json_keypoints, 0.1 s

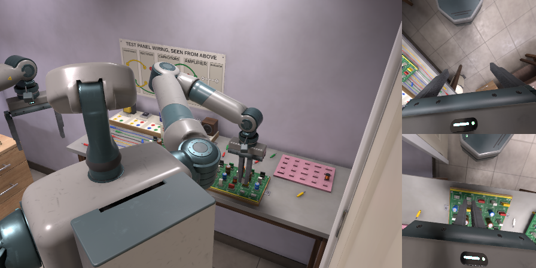R 192 -554 82, 0 0 -100, 89 45 0, 13. L 623 28 254, 0 0 -100, 0 100 0, 128. Base. Camera -440 150 837, 68 -53 -51, -61 -80 2
{"right": {"points": [192.0, -553.9, 202.0, 177.4, -561.2, 82.0, 206.5, -546.4, 82.0]}, "left": {"points": [623.6, 28.0, 373.9, 623.3, 102.3, 254.0, 623.3, -45.7, 253.8]}, "base": [0.0, 0.0, 0.000]}

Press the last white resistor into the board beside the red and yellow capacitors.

{"right": {"points": [192.0, -554.6, 175.9, 183.3, -559.1, 55.8, 201.1, -550.0, 55.9]}, "left": {"points": [623.8, 27.5, 373.8, 623.5, 101.7, 254.0, 623.4, -46.3, 253.7]}}
